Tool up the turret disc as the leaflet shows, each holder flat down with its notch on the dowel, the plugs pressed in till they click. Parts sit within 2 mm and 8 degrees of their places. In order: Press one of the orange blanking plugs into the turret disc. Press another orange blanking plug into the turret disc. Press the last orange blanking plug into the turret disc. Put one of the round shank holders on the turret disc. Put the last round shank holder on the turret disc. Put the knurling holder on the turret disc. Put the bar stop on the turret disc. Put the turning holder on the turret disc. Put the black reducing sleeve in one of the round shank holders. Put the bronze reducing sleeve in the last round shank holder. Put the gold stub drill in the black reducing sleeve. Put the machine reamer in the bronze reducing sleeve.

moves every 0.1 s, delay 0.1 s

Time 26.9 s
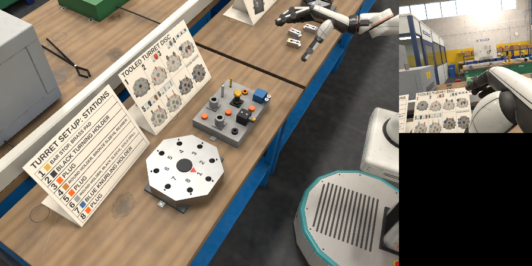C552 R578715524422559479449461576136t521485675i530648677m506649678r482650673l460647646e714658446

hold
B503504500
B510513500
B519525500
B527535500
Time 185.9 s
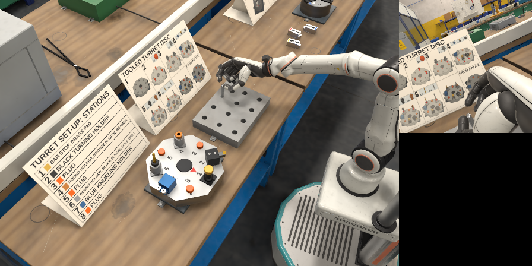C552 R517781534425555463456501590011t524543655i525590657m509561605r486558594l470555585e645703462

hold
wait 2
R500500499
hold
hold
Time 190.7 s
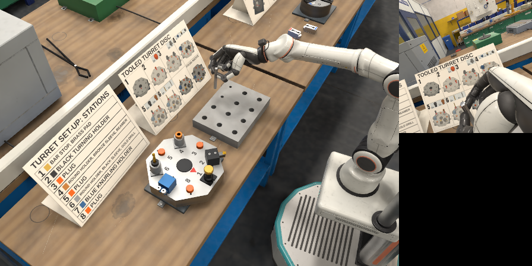C552 R507754517431555454445500584000t524551654i526579656m509564589r486560580l469560572e650702455

R473499458499490501500
R473499457499490501500
R473499457500490500500
R472499457500491501500
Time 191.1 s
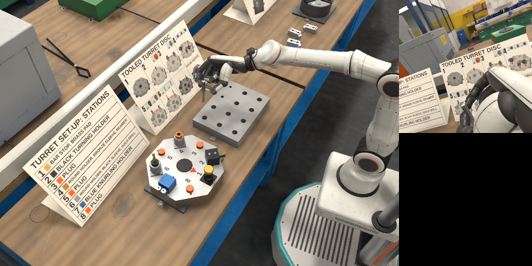C552 R494754498438555444433501575000t524551654i526579656m509564589r486560580l469560572e645702457

R472499457499491501500
R474499458499490501500
R476499461499491501500
R478501465499492501500
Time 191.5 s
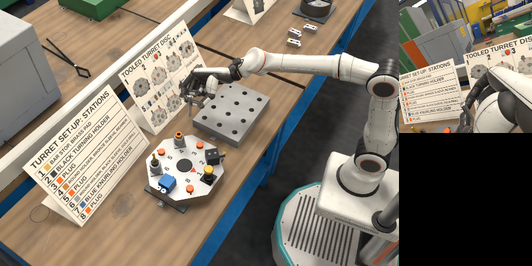C552 R482754479447555436423501564000t524551654i526579656m509564589r486560580l469560572e637704459

R481503470499493501500
R485505476500495501500
R490508484500497501500
R496511492
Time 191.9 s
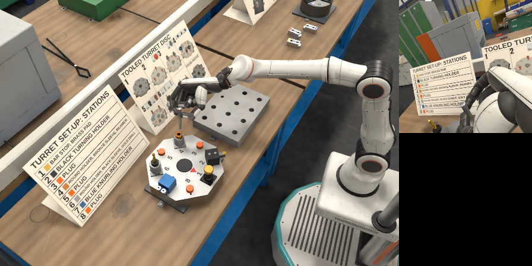C552 R474756466453555431417500556000t524551654i526579656m509564589r486560580l469560572e630706460

R499508497499499500500
hold
hold
hold
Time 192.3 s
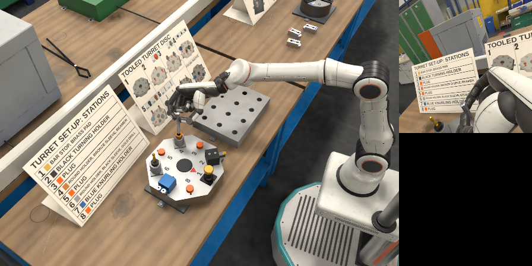C552 R473759465454555430417501555000t524551654i526579656m509564589r486560580l469560572e627707460

hold
hold
R502499502
hold
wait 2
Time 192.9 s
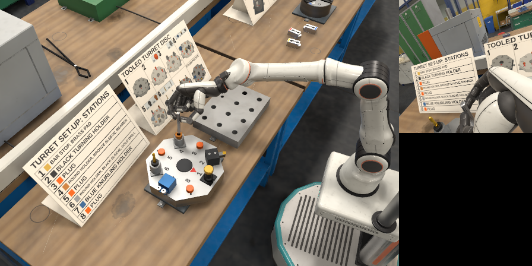C552 R474759465454555430417501555000t524551654i526579656m509564589r486560580l469560572e627707460

R500501499501500499500
R498504498
R499505499
R501505500
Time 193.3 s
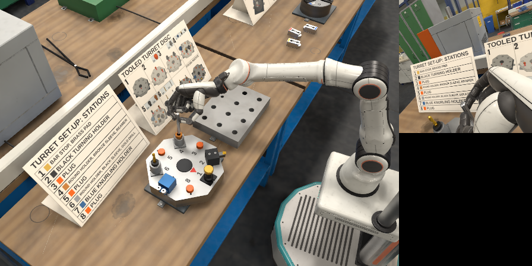C552 R473760465455556430417501555000t524551654i526579656m509564589r486560580l469560572e627707460

R502503500500501500500
R501503500
R501502500
hold
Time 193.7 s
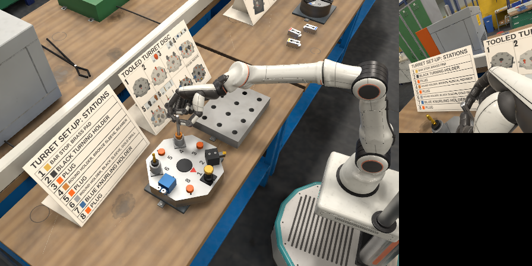C552 R473762465454556431417502556000t524551654i526579656m509564589r486560580l469560572e626707460

hold
Rt502508497r499501499
hold
hold
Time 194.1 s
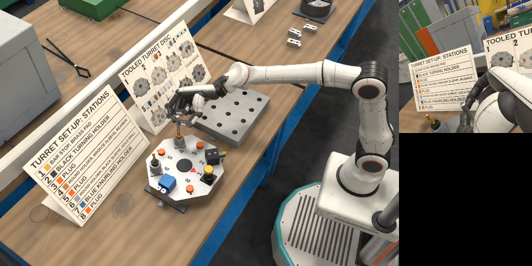C552 R473763465454556431417502556000t524551654i526579656m509564589r486561580l469560572e626707460

R501503500
R501508500
R501512500
R502513500
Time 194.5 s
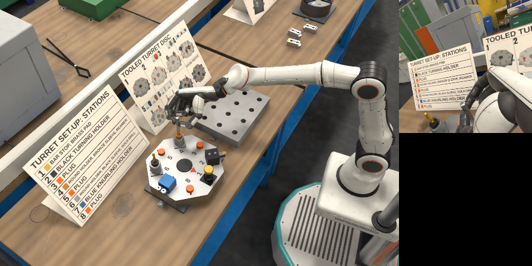C552 R473765465454556431417502556000t525551654i526579656m509564589r485561579l469560572e626707460

R502513500
R501512500
R501509500
R502507500
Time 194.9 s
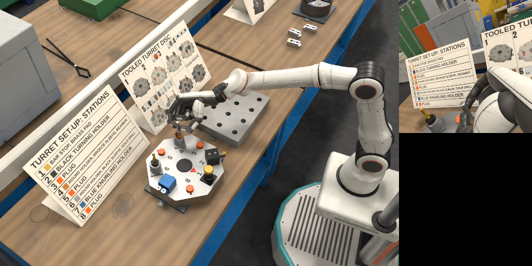C552 R473771465454556431417502556000t525551654i526579656m509564589r485561579l469560572e624708461

R501503500
R501501500
R501500500
hold
hold
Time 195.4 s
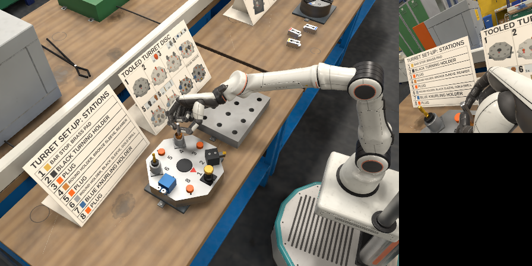C552 R473773465454556431417502556000t525551654i526579656m509564589r485561579l469560572e624708461

Rt501504498i501496498
R501499500t499500500i500499500
Rt500499500i500501500
Rt500499500i500502500
R502499500t500498500i500502500
Rt500497500i500503500
R501497500t500492500i499509500m500499506r500498505l501497503
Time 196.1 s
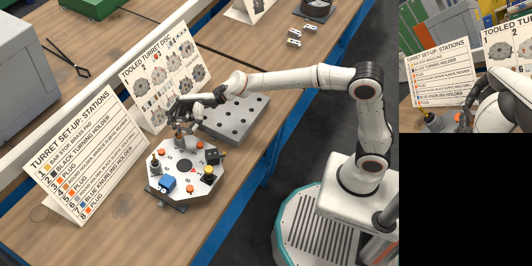C552 R473773465454556431417502556002t525549654i526581656m509564589r485561579l469560572e624708461

Rt500495500m500499508l500498503
Rm499501510r500498510l500499506
Rm499500509r500498507l501499504
Rm500499507r500500505l502497505
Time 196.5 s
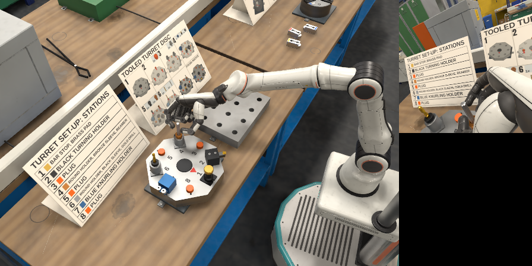C552 R473773465454556431417502556012t525543654i525590656m509563597r486559585l468558576e624708461

Rm500500503r500500503l501498504
R501497500m500500503r500500503l501498504
R501486500l500500503
R502473500t499497501i499503500r500499502
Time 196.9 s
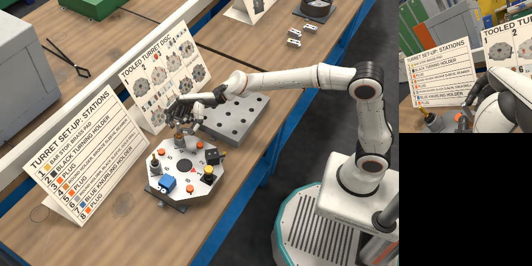C552 R473772465454556431417502556012t525543654i525590656m509563603r486558592l470555582e624708461

R505462500t499491501i499508500l500501502
R509458500t499490501i499510500
R521457499t499492501i499507500
R533461497t500497500
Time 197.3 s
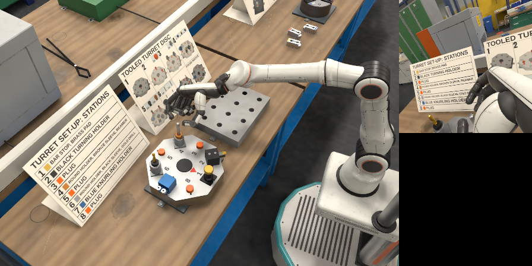C552 R474758464454556431417502556023t524536655i524598657m509562605r486557594l469556585e629706459

R544474496t500499499
R552488495
R555497495500498499500
R556499494
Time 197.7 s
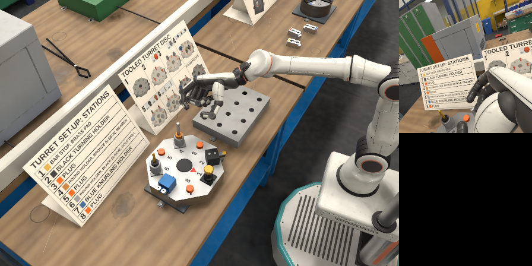C552 R492747463453556431418501557028t523533654i523601657m509562605r486557594l469556585e647702454

R552500495
R548500495
R539501496
R531501496
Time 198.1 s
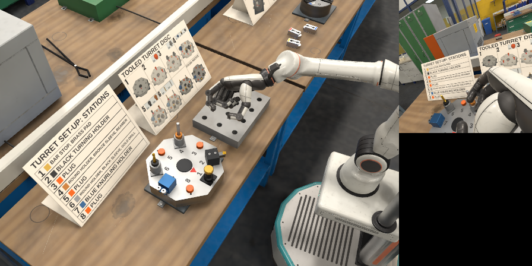C552 R514746460453556431418501557028t523532654i523601657m509562605r486557594l469556585e666702445

R518501498
hold
hold
hold
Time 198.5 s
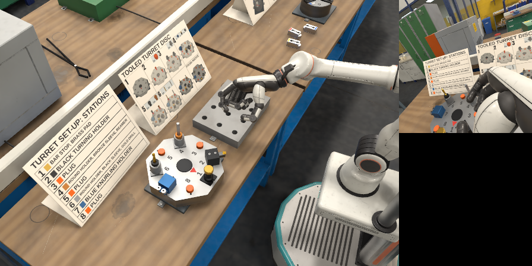C552 R523746459454556431417502556028t523532654i523601657m509562605r486557594l469556585e673704442

hold
hold
hold
hold
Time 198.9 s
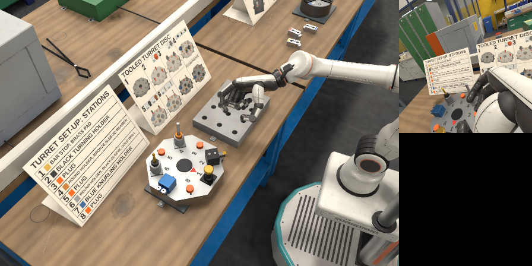C552 R523747459455556430417502555028t523532654i523601657m509562605r486557594l469556585e673704442

hold
hold
hold
hold
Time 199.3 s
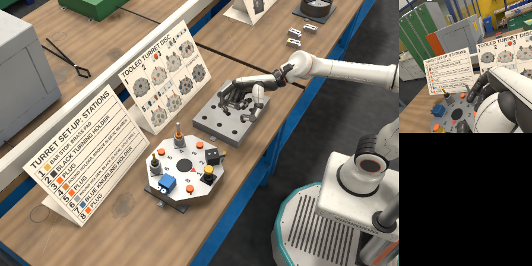C552 R523747459455556430417502555028t523532654i523601657m509562605r486557594l469556585e673704442

hold
hold
hold
hold
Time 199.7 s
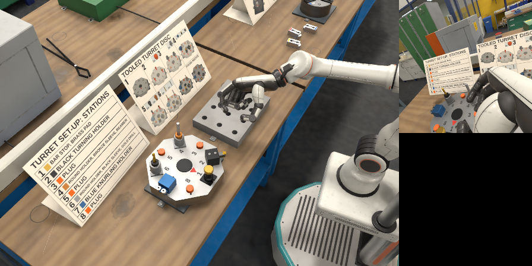C552 R523747459455556430417502555028t523532654i523601657m509562605r486557594l469556585e673704442

done
